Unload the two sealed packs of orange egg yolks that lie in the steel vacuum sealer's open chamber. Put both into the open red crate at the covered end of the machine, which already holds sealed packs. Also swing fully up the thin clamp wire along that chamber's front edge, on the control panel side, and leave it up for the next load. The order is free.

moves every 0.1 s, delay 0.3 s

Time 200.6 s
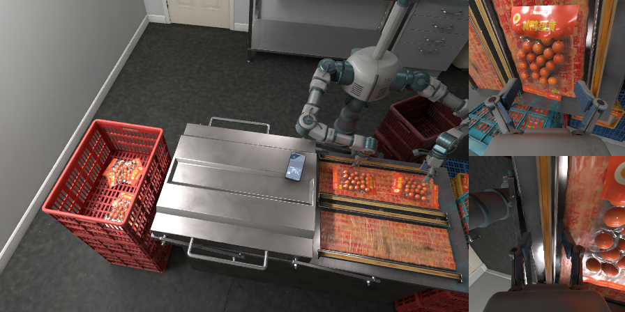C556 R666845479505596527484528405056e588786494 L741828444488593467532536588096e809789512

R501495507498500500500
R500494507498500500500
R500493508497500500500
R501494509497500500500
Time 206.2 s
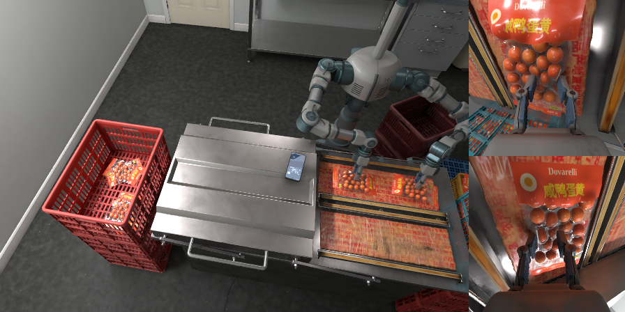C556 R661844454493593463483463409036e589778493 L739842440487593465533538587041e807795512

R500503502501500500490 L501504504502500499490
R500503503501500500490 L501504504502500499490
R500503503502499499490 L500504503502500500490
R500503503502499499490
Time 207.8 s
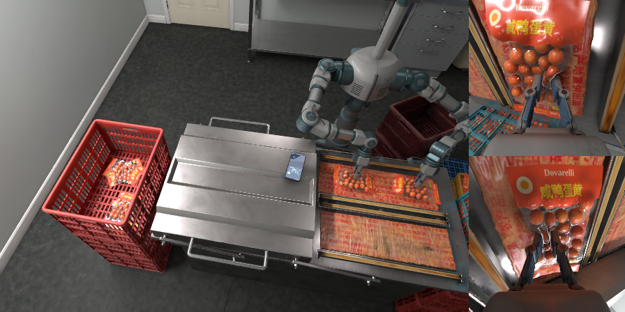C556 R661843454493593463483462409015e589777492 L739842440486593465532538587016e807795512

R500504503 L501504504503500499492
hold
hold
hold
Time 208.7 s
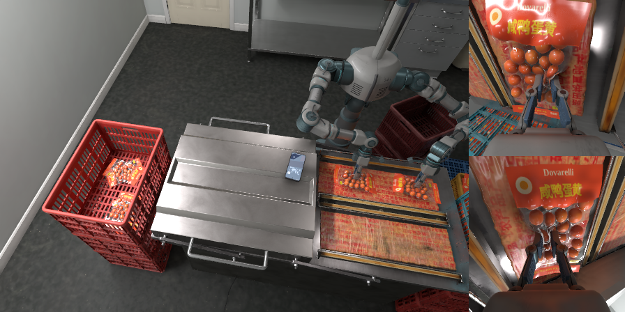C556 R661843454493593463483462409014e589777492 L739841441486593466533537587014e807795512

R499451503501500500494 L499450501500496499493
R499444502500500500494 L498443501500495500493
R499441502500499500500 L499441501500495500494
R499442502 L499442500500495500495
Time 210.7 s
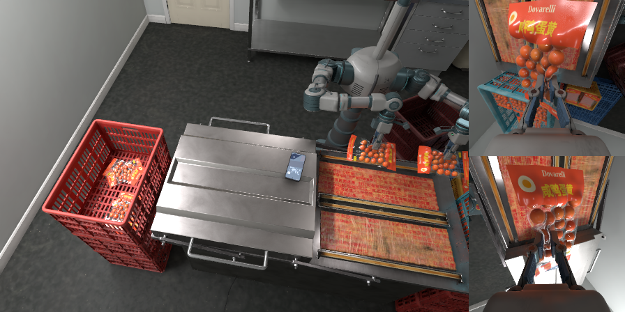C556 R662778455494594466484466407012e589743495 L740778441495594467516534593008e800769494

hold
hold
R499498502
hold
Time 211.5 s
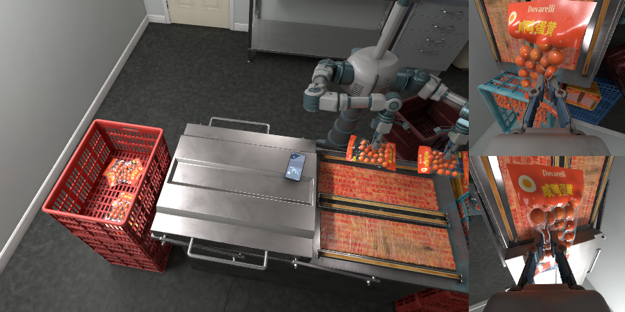C556 R662778455494594466484466407012e589743495 L740777441495594467516534593008e800769494

B500498500
B500495500
B500491500
B501487500
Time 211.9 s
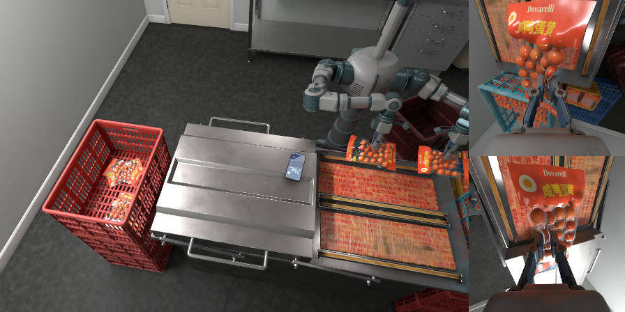C556 R662778455494594466484466407012e589743495 L740777441495594467516534593008e800769494

B501483500
B501479500
L497497502 B501475500
B501472500
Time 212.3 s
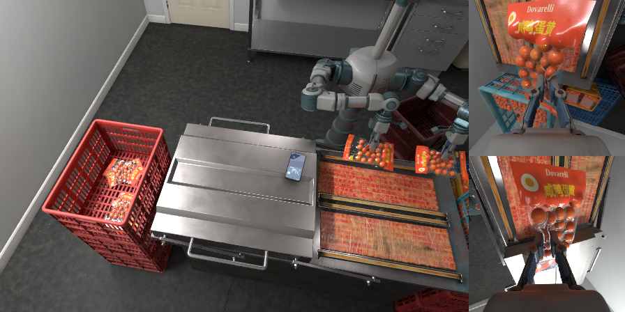C556 R657778455494594466484466407012e583743496 L735778442495594467516534593008e794769494

B501469500
B501465500
B501461500
B501458500
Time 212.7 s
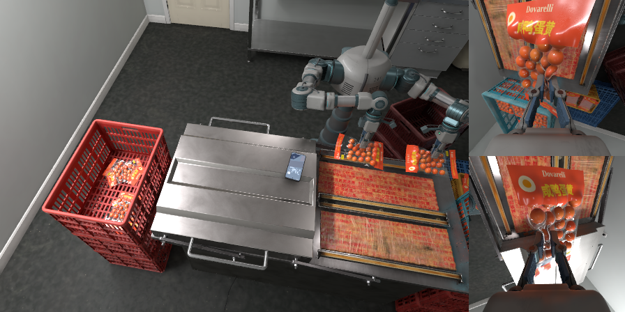C556 R644778457494594466484466407012e571743498 L723777443495594467516534593008e782769496

B502455500
B502452500
B502448500
B502445500
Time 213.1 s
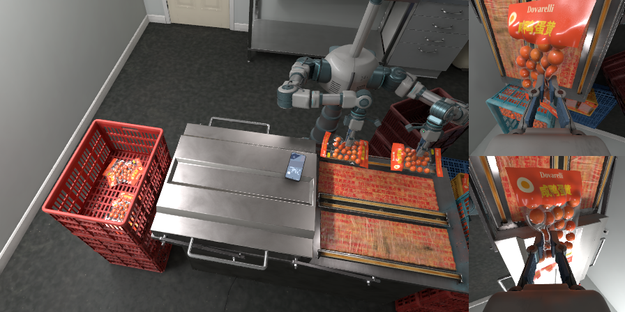C556 R627778459494594466484466407012e553743500 L706778446495594467516534593008e765769498

B502443500
B502441500
B502438500
B503436500
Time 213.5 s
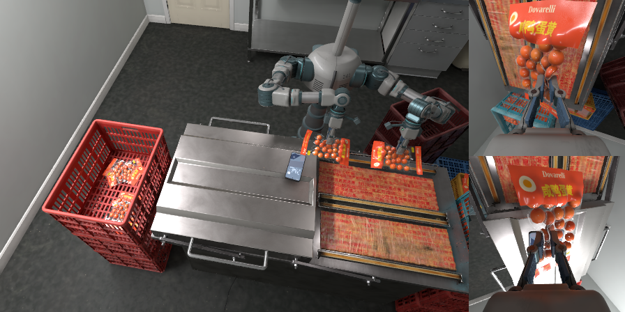C556 R604778463494594466484466407012e530743504 L682778449495594467516534593008e742769502

B503434500
B503432500
B502430500
B502428500
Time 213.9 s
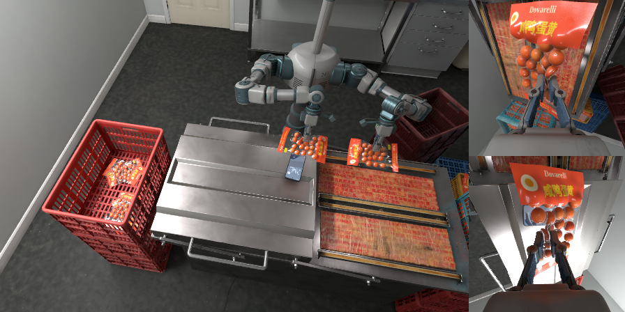C556 R580778466494594466484466407012e510743506 L659777452495594466516534593008e722769504

B503427500
B503426500
B503425500
B503424500
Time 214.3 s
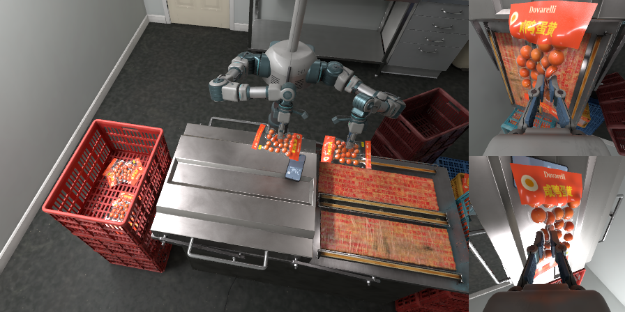C556 R546778471494594466484466407012e473743511 L625777457495594466516534593008e684769510

B503423500
B503423500
B503423500
B503423500
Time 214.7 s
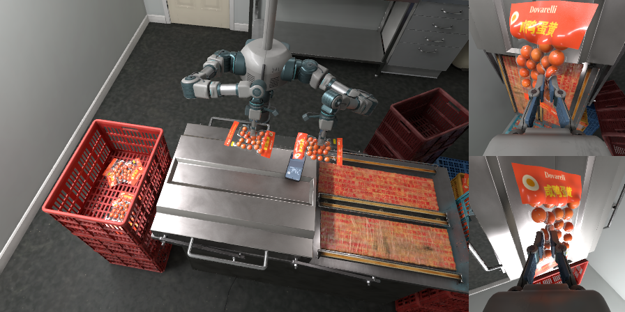C556 R514778475494594466484466407012e441743516 L592778461495594467516534593008e652769514

B502423501
B503424501
B503425500
B503425500
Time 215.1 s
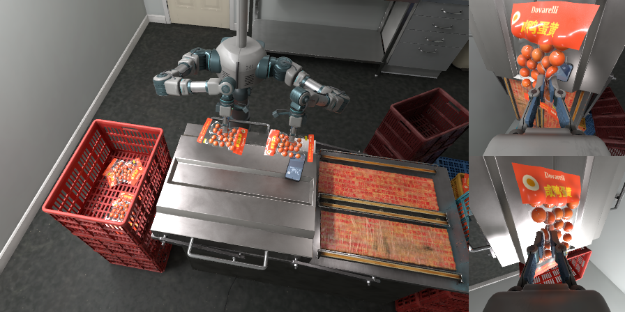C556 R481778479494594466484466407012e408743520 L559778466495594467516534593008e619769519

B502426500
B503427500
B503428500
B502430500
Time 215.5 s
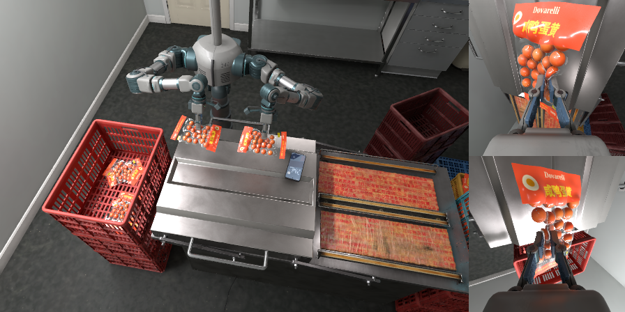C556 R453778483494594466484466407012e384743523 L531778470495594467516534593007e595769523

B502432500
B502434500
B503436500
B502439500
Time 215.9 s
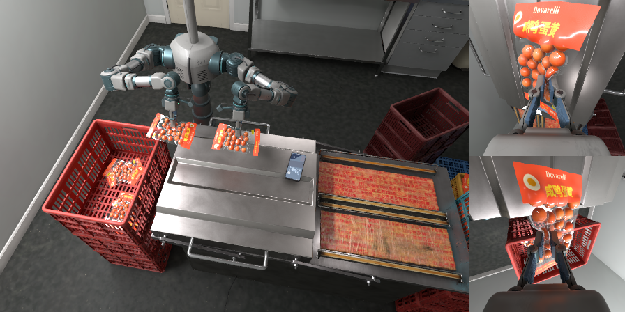C556 R418778488494594466484466407011e346743529 L497777475495594467516534593007e557769528

B502441500
B502443500
B502446500
B502449500
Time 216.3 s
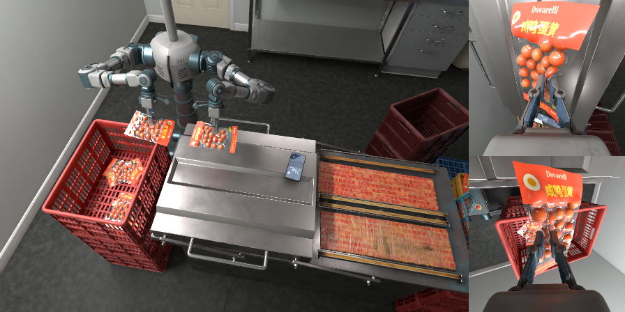C556 R395778491494594466484466407011e326743531 L474777478495594467516534593007e537769531

B502452500
B502455500
B501458500
B501461500
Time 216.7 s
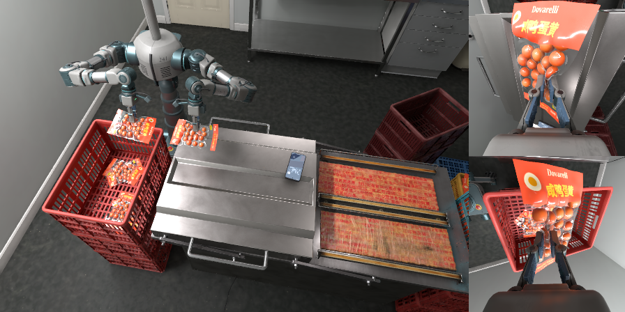C556 R370778495494594466484466407011e298743535 L448777482495594467516534593007e509769535

B501465500
B502469500
B501473500
B501476500
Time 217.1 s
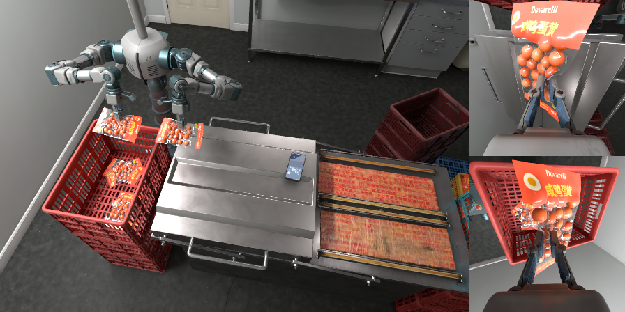C556 R353778497494594466484466407011e281743537 L431777484495594466516534593007e492769537

B501480500
B501483500
B500487500
B500491500
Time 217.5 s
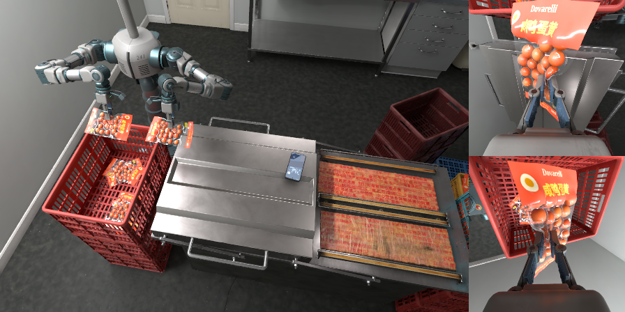C556 R342778498494594466484466407011e270743539 L421777485495594467516534593007e481769538

hold
hold
hold
hold
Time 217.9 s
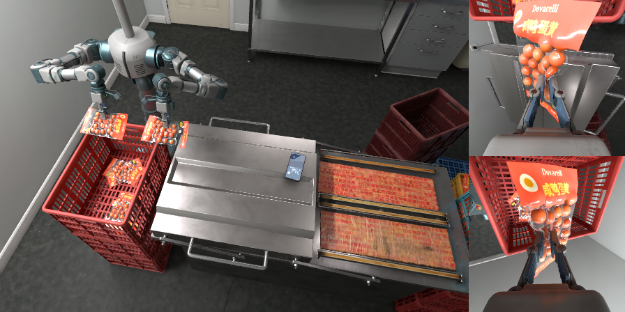C556 R338778499495594466484466407011e266743539 L416777486495594466516534593007e477769539

hold
hold
hold
hold
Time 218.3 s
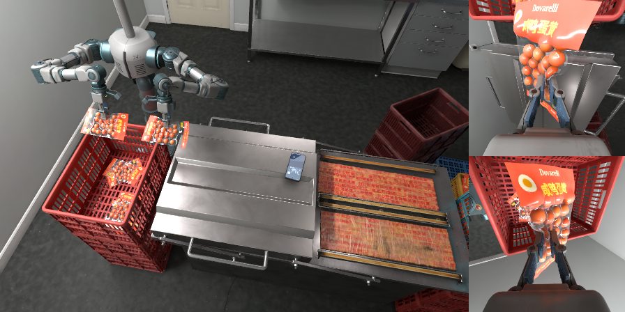C556 R339778499494594466484466407011e267743539 L418778486495594467516534593007e477769539

hold
hold
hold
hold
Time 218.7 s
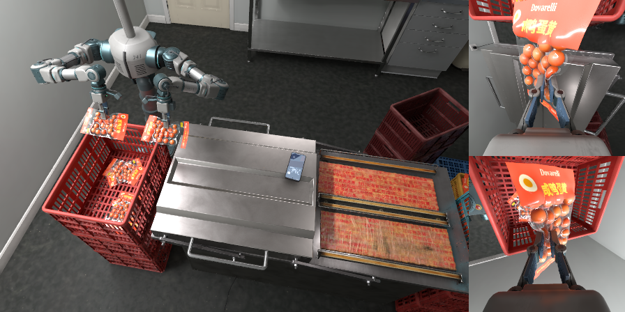C556 R339778499494594466484466407011e266743539 L417778486495594467516534593007e477769539

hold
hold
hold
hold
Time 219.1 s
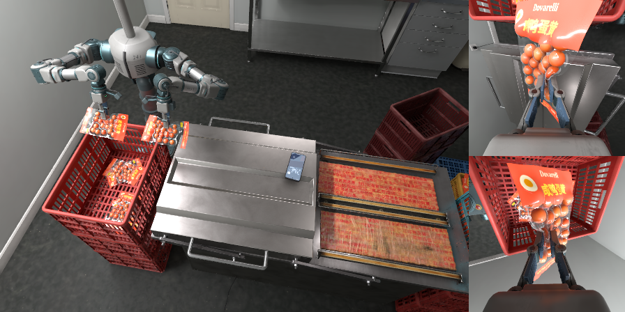C556 R339778499494594466484466407010e266743539 L417777486495594467516534593007e477769539

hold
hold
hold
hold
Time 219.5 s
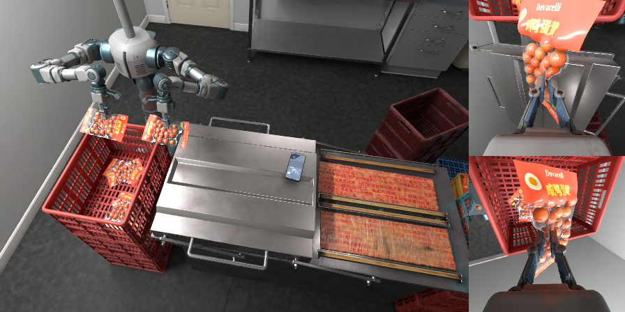C556 R339778499494594466484466407010e266743539 L417777486495594467516534593006e477769539

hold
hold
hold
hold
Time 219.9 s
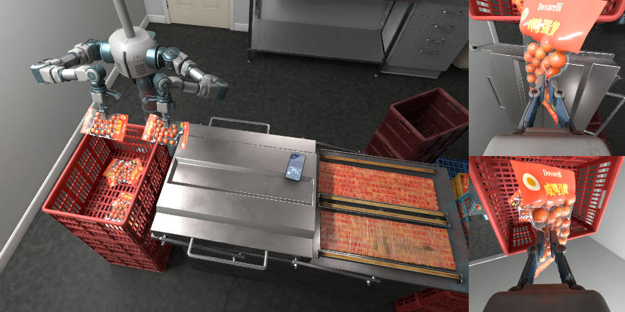C556 R339778499494594466484466407010e266743539 L417778486495594467516534593006e477769539

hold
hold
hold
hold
